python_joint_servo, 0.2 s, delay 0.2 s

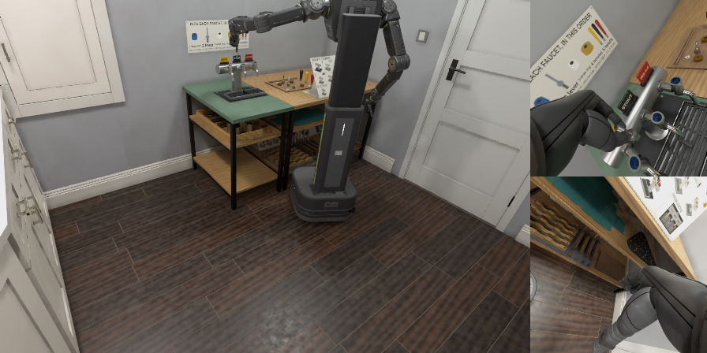R joints -40 14 -1 83 -1 -11 2, 163 -300 721, -7 -18 -98, 99 13 -10, 81, tips 13 -10 103, 18 89 104, 3 90 105, -11 90 102, -24 88 86. L joints -34 71 33 75 93 -51 -27, 390 644 1084, -1 -3 -100, -100 -8 1, 0, tips 13 -30 104, 14 -46 105, 5 -38 54, -9 -35 49, -18 -35 44. Torso joints 924. Base. Camera -1855 707 1515, 83 -12 -55, -11 -99 5
right.servo_j([-0.694, 0.237, -0.009, 1.454, -0.018, -0.198, 0.032])
right.gripper.move(0.081)
right.move_thumb(0.013, -0.010, 0.103)
right.move_index(0.018, 0.089, 0.104)
right.move_middle(0.003, 0.090, 0.105)
right.move_ring(-0.011, 0.090, 0.102)
right.move_little(-0.024, 0.088, 0.086)
left.servo_j([-0.586, 1.242, 0.574, 1.305, 1.615, -0.892, -0.463])
left.gripper.move(0.000)
left.move_thumb(0.013, -0.030, 0.104)
left.move_index(0.014, -0.046, 0.105)
left.move_middle(0.005, -0.038, 0.054)
left.move_ring(-0.009, -0.035, 0.049)
left.move_little(-0.018, -0.035, 0.044)
torso.move(0.924)
base.move(0.000, 0.000, 0.000)

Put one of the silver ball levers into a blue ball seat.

right.servo_j([-0.694, 0.238, -0.010, 1.454, -0.017, -0.198, 0.032])
left.servo_j([-0.359, 1.246, 0.361, 1.023, 1.754, -0.911, -0.724])
left.move_thumb(0.013, -0.036, 0.102)
left.move_index(0.015, -0.039, 0.103)
left.move_middle(0.005, -0.037, 0.055)
left.move_ring(-0.009, -0.035, 0.048)
